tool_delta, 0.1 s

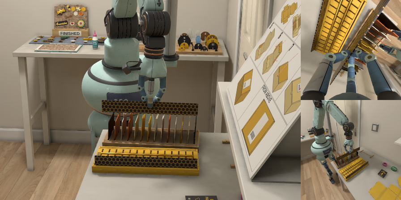R 4 517 1451, -6 100 0, 7 0 100, 0, tips 0 -9 147, 5 5 146, -6 5 146. Base. Camera 689, 0 33 94, 100 -1 0

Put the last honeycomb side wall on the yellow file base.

R500480546501500499510t500518490i481488485m518488486
